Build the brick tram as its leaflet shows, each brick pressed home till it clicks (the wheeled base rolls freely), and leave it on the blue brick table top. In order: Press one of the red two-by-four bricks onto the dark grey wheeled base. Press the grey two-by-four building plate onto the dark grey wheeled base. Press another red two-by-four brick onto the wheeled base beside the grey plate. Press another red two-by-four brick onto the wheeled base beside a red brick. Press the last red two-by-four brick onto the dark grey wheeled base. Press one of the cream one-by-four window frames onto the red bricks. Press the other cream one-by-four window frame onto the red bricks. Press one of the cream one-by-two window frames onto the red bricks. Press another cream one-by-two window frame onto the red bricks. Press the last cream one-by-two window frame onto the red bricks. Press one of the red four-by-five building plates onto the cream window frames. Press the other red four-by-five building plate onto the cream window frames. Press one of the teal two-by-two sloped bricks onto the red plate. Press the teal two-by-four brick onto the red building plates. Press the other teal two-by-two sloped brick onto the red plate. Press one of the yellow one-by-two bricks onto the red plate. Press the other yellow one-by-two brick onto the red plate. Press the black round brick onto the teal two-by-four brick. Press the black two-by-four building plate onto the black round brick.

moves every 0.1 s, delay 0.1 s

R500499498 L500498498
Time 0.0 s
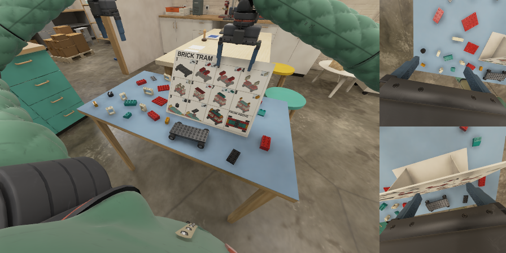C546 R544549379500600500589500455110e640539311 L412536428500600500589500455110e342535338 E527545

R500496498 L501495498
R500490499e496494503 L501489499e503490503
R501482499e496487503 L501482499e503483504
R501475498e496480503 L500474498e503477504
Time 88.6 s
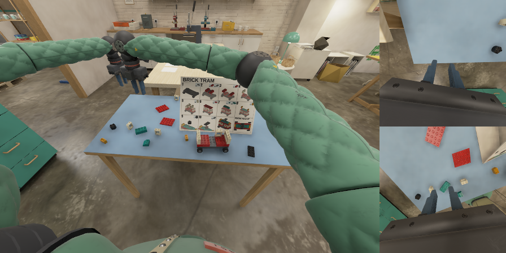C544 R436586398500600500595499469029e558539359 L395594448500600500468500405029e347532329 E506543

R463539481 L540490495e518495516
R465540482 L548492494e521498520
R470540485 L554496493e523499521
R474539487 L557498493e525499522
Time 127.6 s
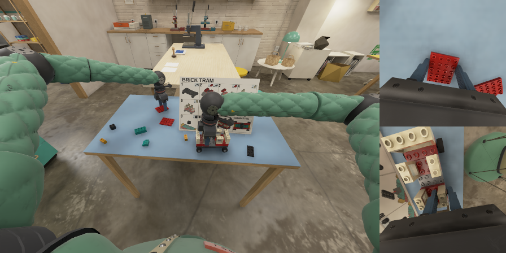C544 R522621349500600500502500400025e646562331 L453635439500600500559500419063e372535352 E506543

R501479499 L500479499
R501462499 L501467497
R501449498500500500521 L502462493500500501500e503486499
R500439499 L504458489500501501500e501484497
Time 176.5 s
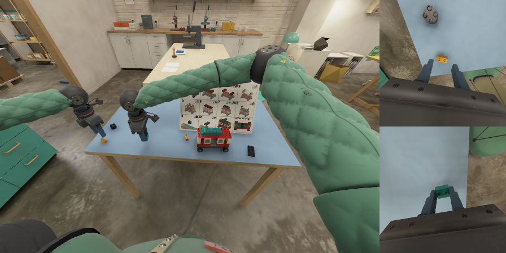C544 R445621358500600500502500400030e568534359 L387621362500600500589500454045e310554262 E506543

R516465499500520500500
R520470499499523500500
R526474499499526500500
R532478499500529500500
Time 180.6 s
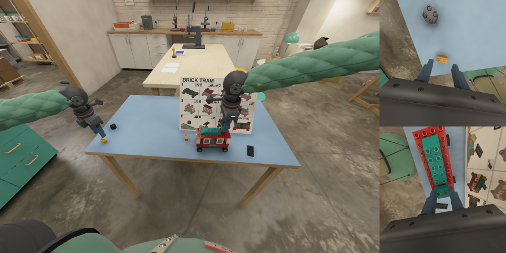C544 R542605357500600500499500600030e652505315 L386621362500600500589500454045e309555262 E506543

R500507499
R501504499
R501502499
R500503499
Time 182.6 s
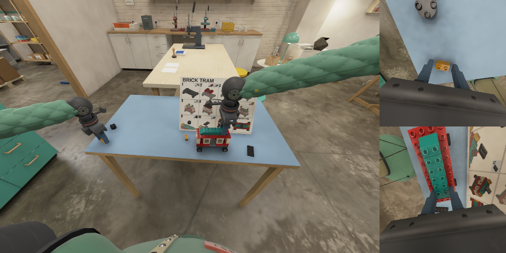C544 R541610357499600500500500600030e652507317 L385633361501600500589499455045e309555263 E506543

R501500499500500500510 L501498499500500500475
L500498499
hold
hold
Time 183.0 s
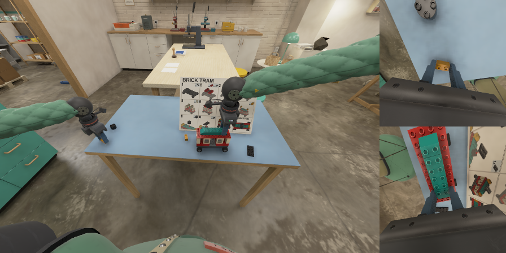C544 R541610357499600500500500600038e652507317 L385633362501600500589499455031e309555263 E506543

hold
hold
R500491498e496494501 L501491499
R501485499 L501480499501501501500
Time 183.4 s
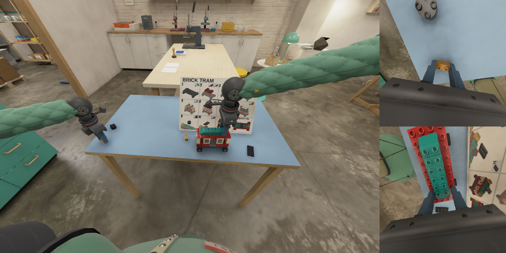C544 R541610356500600500500500600040e652507317 L385633361501600500589499455030e309555263 E506543

R506483499 L501464498
R515486499500499500505 L501450498
R531490500500497500500 L502445499
R546494501500495500500 L502447499499502500500
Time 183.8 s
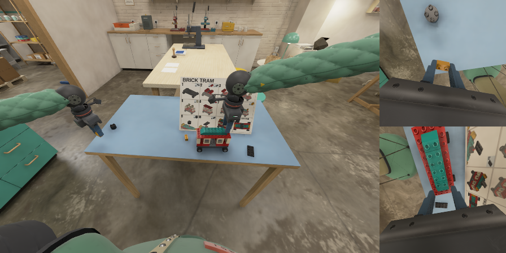C544 R545604356500600500499500600040e655505313 L385617361500600501589501454030e309555260 E506543

R555497501500494500500e535514464 L505452499499503500500
R558499501500493500500e535515461 L508456499500504500500
R552502500500493500500e529516466 L511464499500504500500
R547506500500494499500e525517471 L515468499500505500500
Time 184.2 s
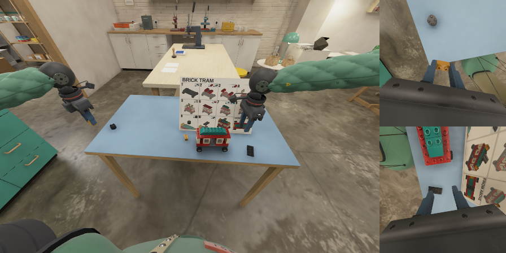C544 R568603357499600500490500599045e669510297 L387597361500600501586500450030e308553262 E506543

R538510501500495499500e517516480 L520472499500505500500
R530514501500496500500e514521486 L525475499500505500500
R522519500e513530492 L532479498499506500500
R517522499 L539483497500506500500
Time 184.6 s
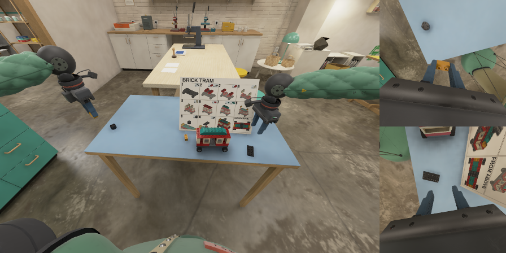C544 R582608358499600500483500598045e679518285 L396587361500600501582500443030e310549268 E506543

R510519499 L544489497500507500500
R504512499 L549493497500509500500
R500505499 L555496497500510500500e520473547
L559498497500511500500e523472550
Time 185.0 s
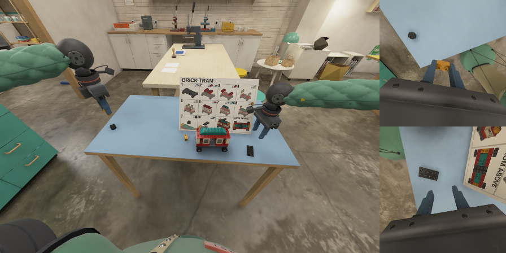C544 R585616358499600499483500598045e682525283 L415583361500600500575501434030e314540282 E506543

L561498497500512500500e528472553
L562498496500512499500e532474553
L564498496500513499500e537474555
L562499497500513499500e540478554
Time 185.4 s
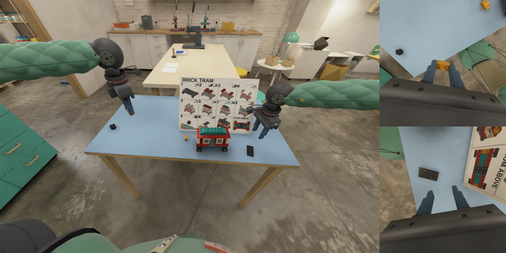C544 R585616358499600500483500598045e681525283 L441583359499600500563501422030e325528302 E506543

L561499497500513500500e543478553
L561498497500513500500e546479551
L562498497500513499500e551482550
L562499497500513499500e554485548
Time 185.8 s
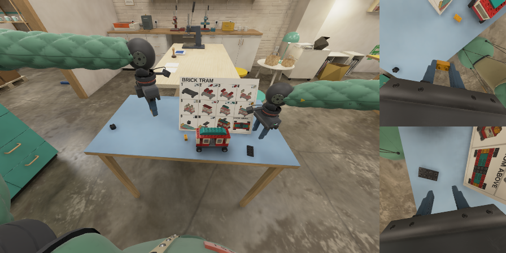C544 R585616358499600500483500598045e681525283 L466583358499600500547501412030e343518324 E506543

L561499497500512499500e557489545
L560499497501512499500e557491541
L561499497501512499500e559491538
L560498497500512499500e560494535
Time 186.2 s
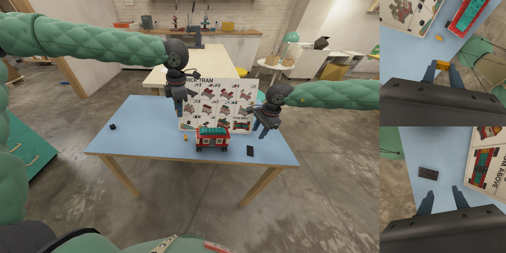C544 R585616357499600500483500598045e681525283 L493583357499600500530501405030e366511342 E506543

L560498497500511499500e561497532
L559499497500510499500e561499529
L554500497500509500500e557500524
L548501498500508500500
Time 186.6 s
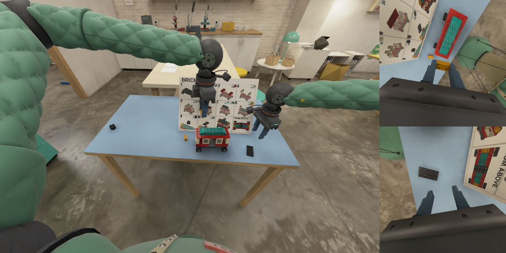C544 R585616357499600500483500598045e681525283 L518583356499600500514500401030e391508355 E506543

L542505498501506499500
L539509498501505499500
R499498499500499499500 L534514497500505499500e539510513
L528517498500504499500
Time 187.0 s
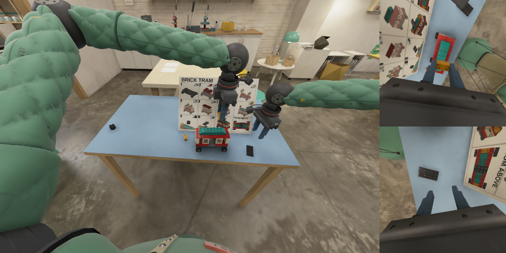C544 R585616357499600500483500598045e680525283 L536586356499600500505500400030e410509362 E506543

L522523498501503499500
L517529499500503500500
L511531499500502500500
L506529499e514518507
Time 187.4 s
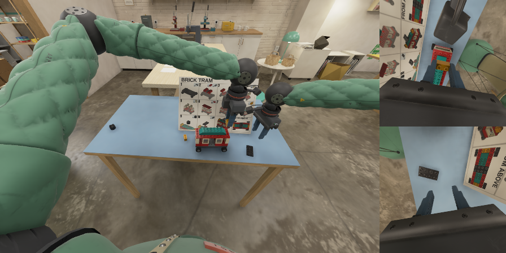C544 R584616357500600500482500598045e680525283 L545597356499600500500500400030e422514366 E506543

L502522499
L499513499
L499505499
hold
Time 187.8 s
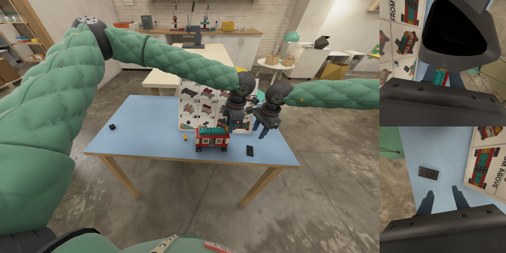C544 R584616357500600500482500598045e680525283 L546606356500600500500500400030e425519368 E506543

hold
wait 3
R497498499 L497499499
hold
R497499499
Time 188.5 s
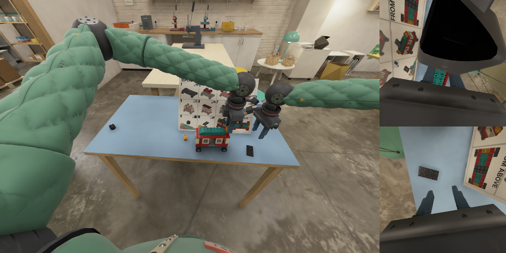C544 R584616357500600500482500598045e680525283 L546606356500600500500500400030e425519368 E506543

hold
hold
hold
hold
hold
